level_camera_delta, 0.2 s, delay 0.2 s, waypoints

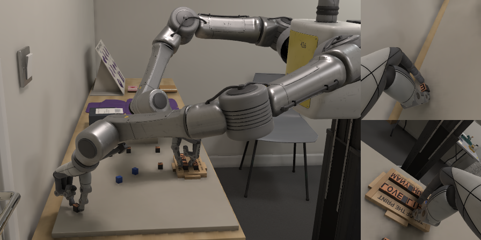R 32 529 1202, 0 100 0, 99 0 12, 4, tips 16 36 134, 17 64 136, 7 47 74, -11 45 65. L -257 538 944, 0 100 0, 80 0 -61, 12, tips 15 -31 134, 17 -70 136, 7 -47 81, -10 -43 71. Base. Camera 577, 1 31 95, 100 -3 0

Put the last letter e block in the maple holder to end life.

R500499500500501500501t500500499i500501500m500500500r500500500 L500499500499498500489t501494500i501510500m500501499r500500500 B501500500
